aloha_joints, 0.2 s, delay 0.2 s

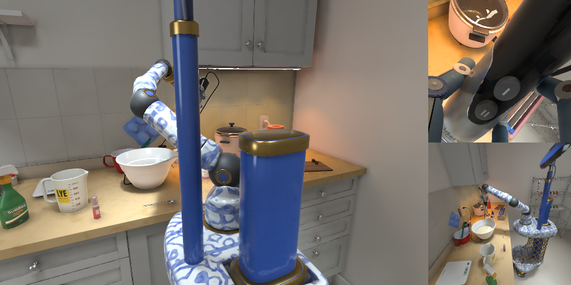R joints -55 56 -104 74 25 70 126, 588 -105 404, 26 -75 -61, -92 -38 8, 47, tips 0 -39 154, 15 17 144, -27 17 150. Torso joints 581. Base. Camera -542 294 497, 89 -38 -25, -39 -92 -1
[-0.952, 0.973, -1.812, 1.291, 0.433, 1.215, 2.197, 0.33, 0.000, -0.039, 0.154, 0.015, 0.017, 0.144, -0.027, 0.017, 0.150, 0.581, 0.000, 0.000, 0.000]

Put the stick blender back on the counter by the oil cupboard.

[-0.704, 0.861, -1.606, 1.248, 0.524, 1.160, 2.039, 0.23, 0.000, -0.027, 0.153, 0.011, 0.004, 0.139, -0.024, 0.013, 0.149, 0.581, 0.000, 0.000, 0.000]
